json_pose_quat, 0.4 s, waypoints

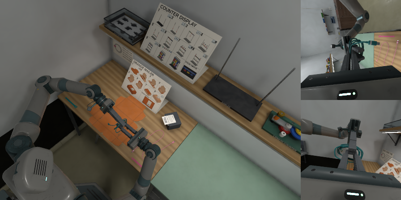R 528 13 1227, 0 100 1, 100 0 1, 20. L 527 -12 1253, 0 -92 -39, 0 39 -92, 5. Base. Camera 137 -395 2308, 49 29 -82, 64 -76 11
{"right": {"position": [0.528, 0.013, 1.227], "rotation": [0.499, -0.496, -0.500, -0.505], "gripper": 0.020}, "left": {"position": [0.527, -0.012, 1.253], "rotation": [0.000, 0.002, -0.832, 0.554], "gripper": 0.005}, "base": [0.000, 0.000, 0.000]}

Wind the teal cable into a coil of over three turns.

{"right": {"position": [0.527, -0.008, 1.223], "rotation": [0.498, -0.499, -0.500, -0.503], "gripper": 0.010}, "left": {"position": [0.528, -0.011, 1.257], "rotation": [-0.001, 0.001, -0.831, 0.557], "gripper": 0.000}}
